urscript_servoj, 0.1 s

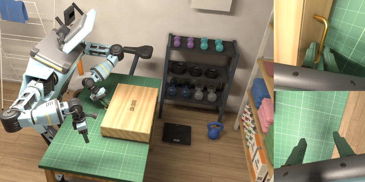R joints 109 95 -76 124 89 -85 5, 383 -460 183, 22 1 -98, 41 -91 9, 60. L joints 118 3 -115 127 -133 93 41, 380 -8 66, 62 0 -78, -78 0 -62, 17. Torso joints 427. Base. Camera 796 -1520 1280, -11 81 -57, 98 17 4
servoj([1.8995, 1.6603, -1.3271, 2.1704, 1.5577, -1.4909, 0.0826]) # right
rq_move(115) # right
servoj([2.0576, 0.0449, -2.0011, 2.2096, -2.3211, 1.6204, 0.7124]) # left
rq_move(215) # left
set_torso([0.427])
set_base([0.000, 0.000, 0.0000])

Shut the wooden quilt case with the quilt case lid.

servoj([1.9015, 1.6614, -1.3253, 2.1709, 1.5593, -1.4926, 0.0821]) # right
servoj([2.0716, 0.0391, -1.9952, 2.2201, -2.3056, 1.6251, 0.7222]) # left
set_base([0.000, 0.000, 0.0002])
